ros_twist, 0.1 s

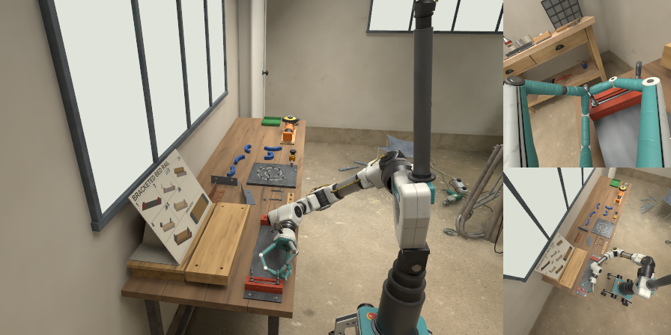R 504 288 64, 7 94 -33, 60 -30 -74, 2, tips 0 -7 164, 9 5 166, -4 -1 165. Base. Camera 432 1161 907, 16 -89 -43, -98 -18 0

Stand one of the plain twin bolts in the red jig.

twist: {linear: {x: 0.000, y: 0.000, z: 0.000}, angular: {x: 0.00, y: 0.00, z: 0.00}}
gripper: {position: 0.010}
thumb: {thumb_x: 0.000, thumb_y: 0.000, thumb_z: 0.000}
index: {index_x: 0.000, index_y: 0.000, index_z: -0.009}
middle: {middle_x: 0.000, middle_y: 0.000, middle_z: 0.000}
cmd_vel: {linear: {x: 0.000, y: 0.000}, angular: {z: 0.00}}
